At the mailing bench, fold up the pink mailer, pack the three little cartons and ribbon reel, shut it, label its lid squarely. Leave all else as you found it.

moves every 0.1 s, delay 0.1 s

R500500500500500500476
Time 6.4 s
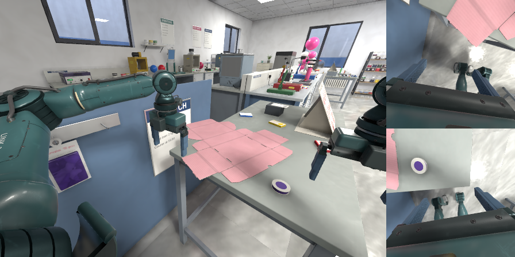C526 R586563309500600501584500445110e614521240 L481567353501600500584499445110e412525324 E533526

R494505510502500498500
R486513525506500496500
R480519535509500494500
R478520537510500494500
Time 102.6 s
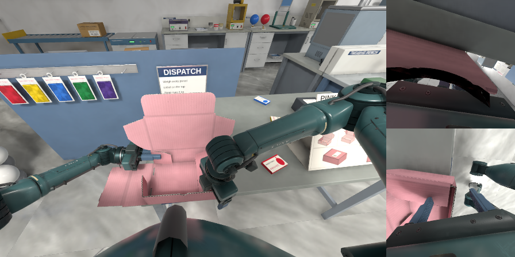C542 R516612303499599512545511411088e587540313 L469612340600504505495503600007e393578273 E494542

R509501507501476497500
R508501508502476497500
R508501510502476497500
R506501512503477496500
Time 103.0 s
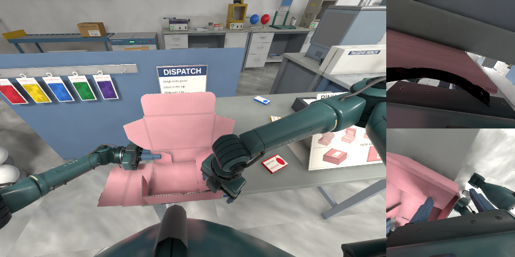C542 R519611305499599513570510429087e591536311 L469612340600504505495503600007e393578273 E494542

R505501514504477495500
R504501514504477495500
R504501515504477496500
R504501514504477496500
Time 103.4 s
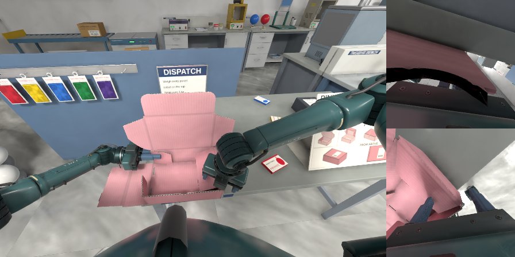C542 R521611310500598518591508459087e592534310 L469612340600504505495503600007e393578273 E494542

R503501514504478495482
R499501515505482495500e496493502
R495501515506486496464e492494504
R493502512506490497500e490498505
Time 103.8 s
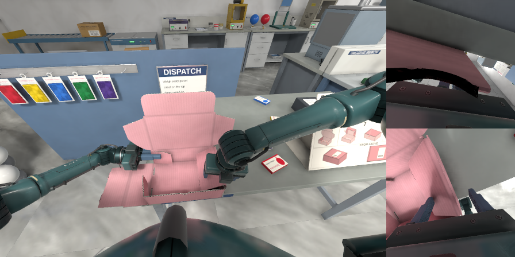C542 R522611315498597524600504491084e593531310 L469612340600503505495503600007e393578273 E494542

R493505509506494498500e488500506
R494510505506497499500e488505506
R495512502506499500490
R498515500504500500500
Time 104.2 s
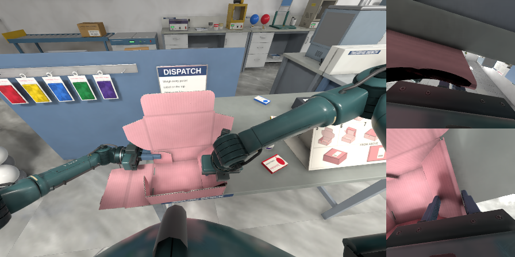C542 R519613320498594534600500505052e588531312 L469612340600504505494503600007e393578273 E494542

R499517499502500500490
R500519499
R501518499500500501490
R502513499499501500490
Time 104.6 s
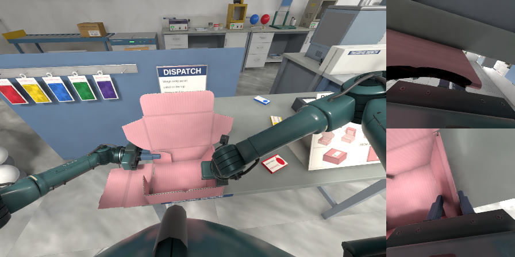C542 R519618320498593538600499506037e587535313 L468612340600504506494503600007e392578273 E494542

R501507500500501500480
R503505500
R503505500500501499490
R504505500499501498490
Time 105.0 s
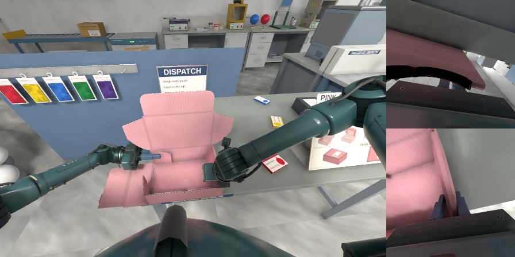C542 R520620320496592538600502506025e589536312 L468612340600504506494503600007e392578273 E494542

R504505500499501497490
R504505500499501497490
hold
hold
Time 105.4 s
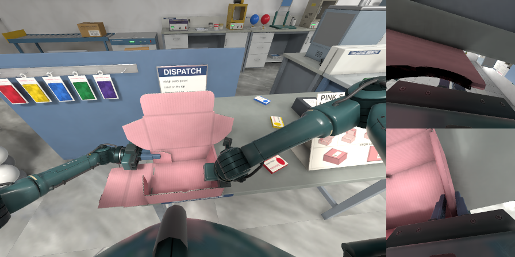C542 R521620320495592538600503506022e590536312 L468612340600504506494503600007e392578273 E494542

hold
R504504500
R504503500
R503501500
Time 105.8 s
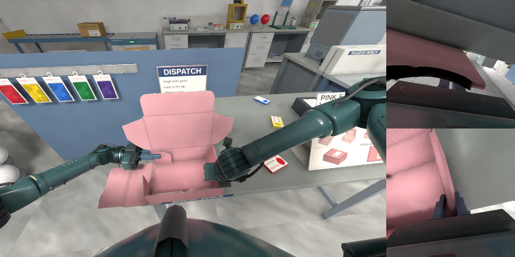C542 R521620320495592538600503506022e590536311 L468612340600504506494503600007e392578273 E494542

R503500500
R502500500499501497490
hold
hold
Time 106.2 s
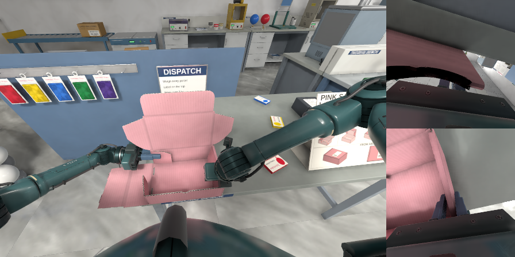C542 R521620320496593538600502506020e590536311 L468612340600504505494503600007e392578273 E494542

hold
R501501501500501497490
hold
R500501501499501497492
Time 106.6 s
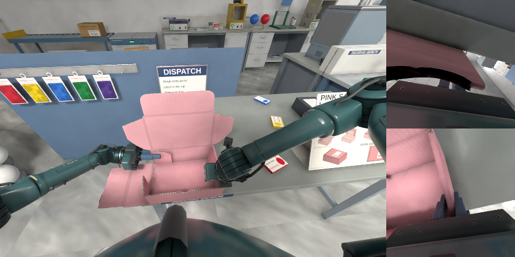C542 R521620320495593538600502506018e590536311 L468612340600504505495503600007e392578273 E494542

R500501501499502497492
R500501501499502498493
R500501501499502498492
hold
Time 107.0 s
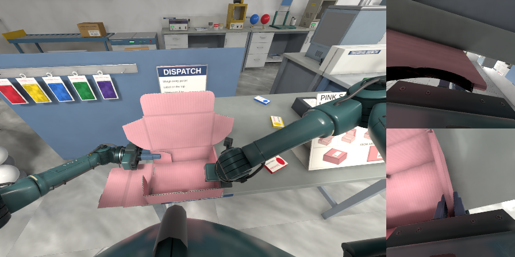C542 R522620320496592538600502507014e591536311 L468612340600504505495503600007e392578273 E494542

hold
R499501502499501498494
R499501502499501498494
R498501502499502498495
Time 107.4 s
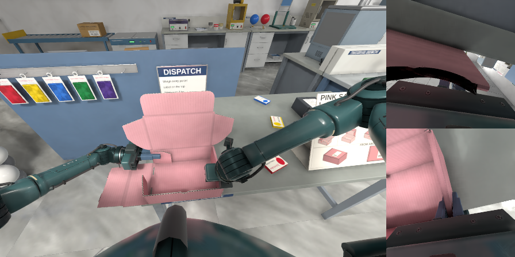C542 R522620320496592538600501507010e590536311 L468612340600504505494503600007e392578273 E494542

R498501502499502499495
R498501502499502499495
L501503499501500501523
L502503498
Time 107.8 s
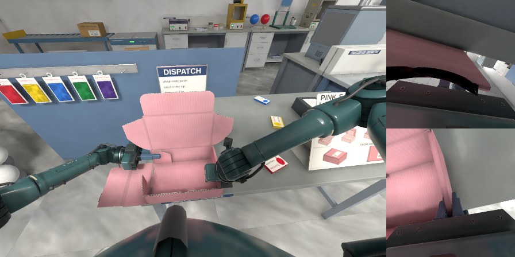C542 R522620320497593538600500507009e590536311 L468612340600504506494503600007e392578273 E494542

L502502497501499501500
L501499497501498501500
R500501501 L501498498502498501500
L502498498
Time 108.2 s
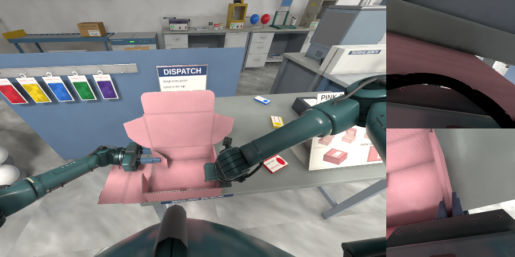C542 R522620320497593538600500507009e589536312 L469612339600505508492502600030e391578271 E494542

L498498497501499500512
L484498494
L469498492501500500487
L460498490502500502500
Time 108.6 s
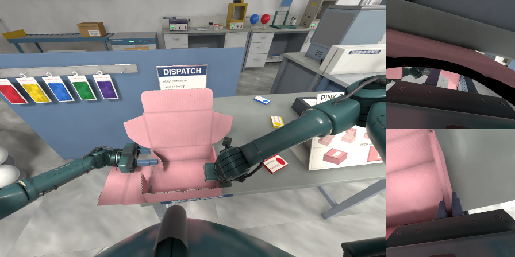C542 R521620320497593538600500507009e589536311 L467612338599505509491500600042e389577269 E494542

L457499487503500504500
L455499483505501506500
L455500480508502508477e480481480
L456502478510503509500e481480479
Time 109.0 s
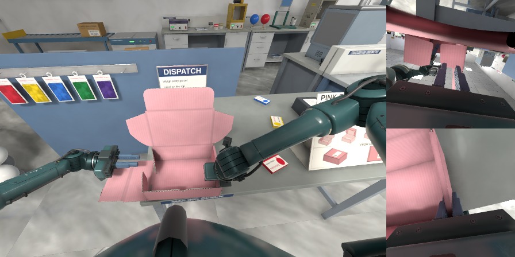C542 R522620320498593537600500506009e589536312 L446611331599512509491494599016e381572261 E494542

L456505475512503511500e482481477
L457507473513504512500
L459509474514505512500
L461514477513505511500
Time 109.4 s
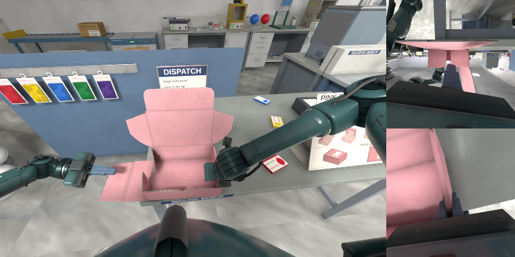C542 R522620320498593537600500506009e589536312 L428614320596527508499474597000e373564251 E494542

L466520482512504510500
L473527488510504509500
L481534494509504508500
L494538498508504506500
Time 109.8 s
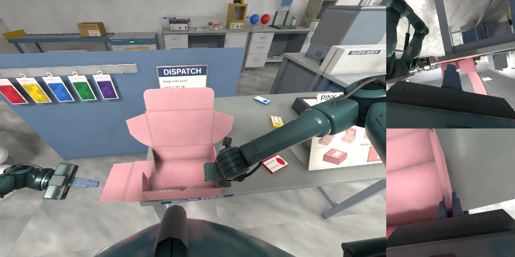C542 R522620320498593537600500506009e589536312 L414623314592539509509459591000e371562245 E494542

L507535500508504505500
L524516502507504504500
L535498504506503504500
L538488504506503504500e496490499
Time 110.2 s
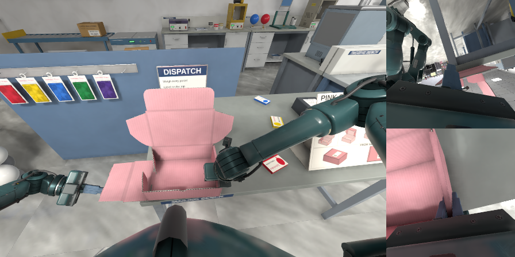C542 R522620320498593537600500506009e589536312 L418634314590544508516451585000e374567247 E494542

L534484504507504504500
L532477503509506505500
L529473502510508507500
L513468504512508509500
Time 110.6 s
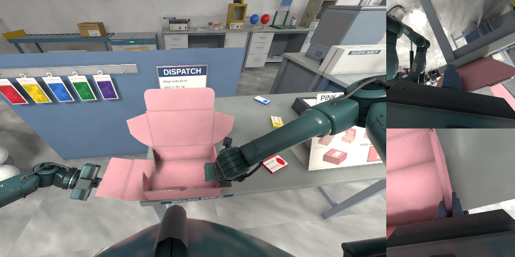C542 R522620320498593537600500505009e589536311 L433626315586550508527442577000e372563247 E494542

L512466504513510511500
L514468504514511513500
L515470504514512515500
L515473503513514516500
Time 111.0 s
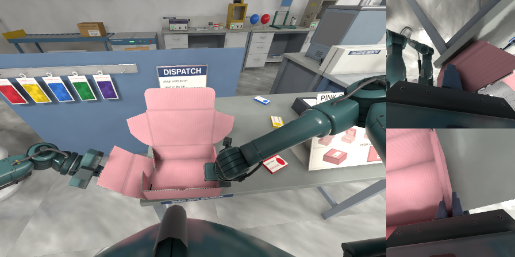C542 R521620320497593537600501505009e589536312 L439612317577564507548435559000e369556246 E494542

L516475503512515517500
L516476504511515517500
L515476504511515516500
L516477503509514515500e507490524
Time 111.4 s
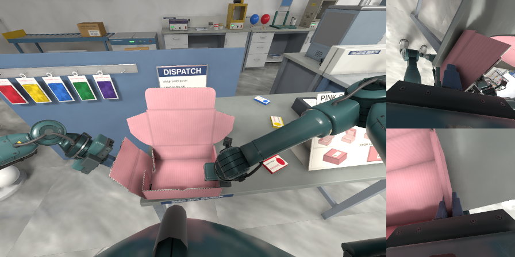C542 R521620320497593537600501505009e590536311 L445603318562579505572441538000e370552252 E494542

L518479503507513514500
L519480503506512514500
L517483502505511512500
L509490501
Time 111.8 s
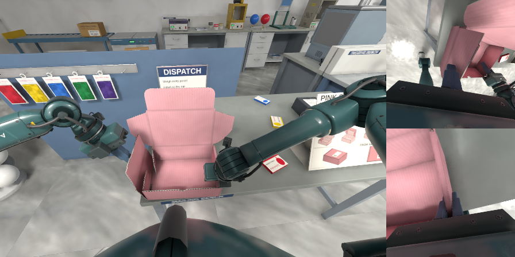C542 R522620320498593537600500505009e589536312 L452594319544590504589456515000e375548264 E494542

hold
hold
L500501500500500500500
hold
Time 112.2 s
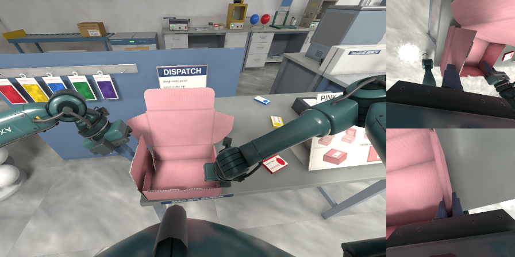C542 R522620320498593537600500505009e589536312 L454591319539592504592461510000e376547268 E494542

L501500500
L502501502500501502530
L504502509502502508500
L507503514504503512500
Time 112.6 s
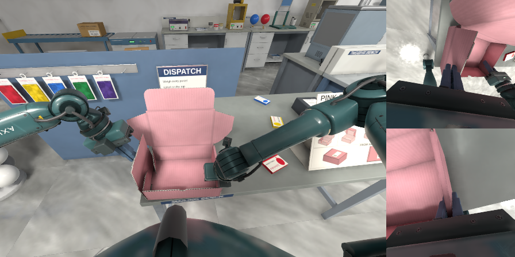C542 R522620320498593537600500505009e589536312 L455592320536593504593464509007e377547269 E494542

L509503511505502513500
L509503506505501511529
L509503502505500510500
L509504501505499510500
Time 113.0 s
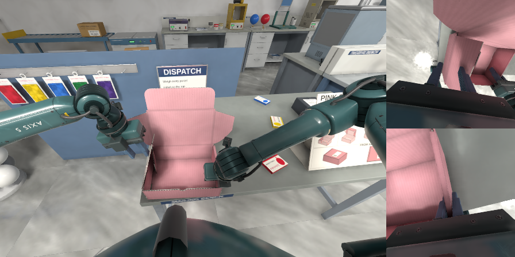C542 R522620320498593537600500505009e589536312 L458593324521597509598479505038e383546278 E494542

L510506501505499510500
L509508501506499509516
L507512500506500508500
L507515500507500507514
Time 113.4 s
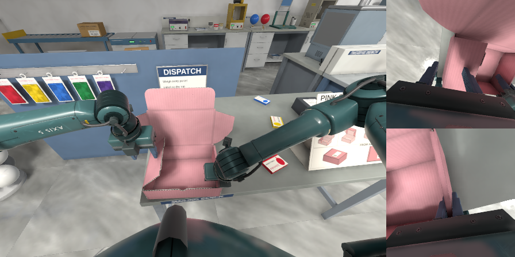C542 R522620320498593537600500505009e589536312 L462596324505598518600494505062e389545284 E494542

L507520499508500505500
L506524499509500502492
L504526499509500501500
L503525500507500501485
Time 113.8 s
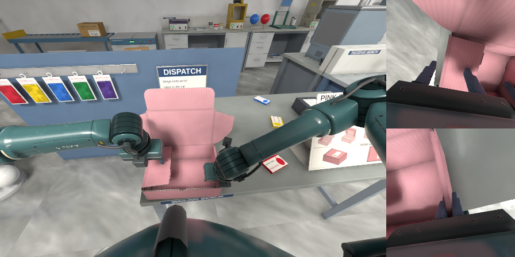C542 R522620320498593537600500505009e589536312 L464603324499596529600500505067e393548287 E494542

L502524499505500501500
L497528499502500501486
L495531499
L494534499498500501493
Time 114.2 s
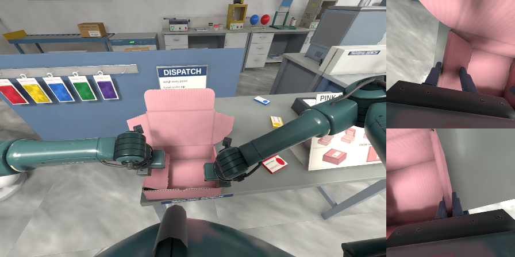C542 R522620321498593537600500505009e589536312 L465610325499592539600499505044e393553287 E494542

L494521500
L494516499500500501490
L495509500500500501473
L496502500
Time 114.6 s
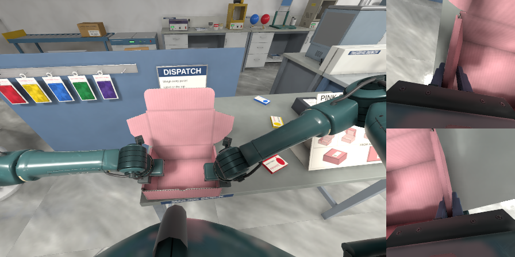C542 R522620320498593537600500505009e589536312 L463621324498593537600500505029e392558284 E494542

L497499500
L498499500500501500492
L498499500500501500494
L499499500500500500495
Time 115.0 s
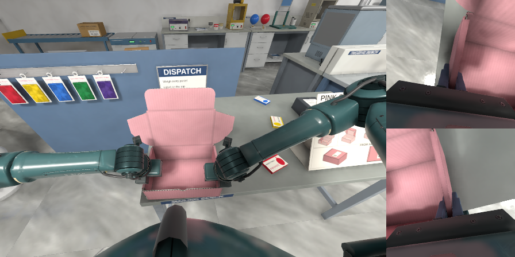C542 R522620320498593537600500505009e589536312 L461622324499593537600500505009e391558283 E494542

L499500500500500501495
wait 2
L500500500500500500500
hold
R501499501 L501497501
R502497502 L502493502
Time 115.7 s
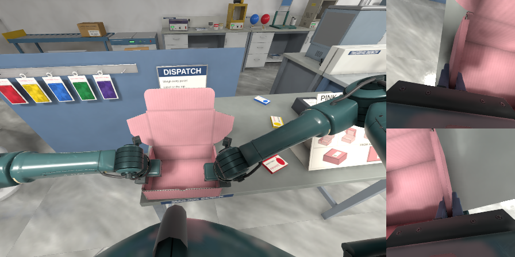C542 R522620320498593537600500505009e589536312 L461622324498593538600500505009e391558283 E494542

R507497507500499500500 L507492506500499500500e506494508
R514498514500498499500 L514495511500498500500
R520500521500497499500 L520497516500498499500
R523502524500497499500 L523499518500497499500
